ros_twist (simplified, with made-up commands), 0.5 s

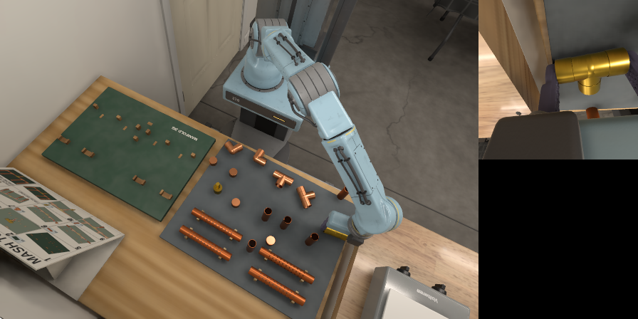R 504 478 27, 1 0 -100, 11 -99 0, 63. Base. Camera 873 254 883, -45 -17 -88, -46 89 7

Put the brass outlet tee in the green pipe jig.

twist: {linear: {x: 0.002, y: -0.103, z: 0.070}, angular: {x: 0.00, y: 0.00, z: -0.02}}
gripper: {position: 0.054}
cmd_vel: {linear: {x: 0.000, y: 0.000}, angular: {z: 0.000}}
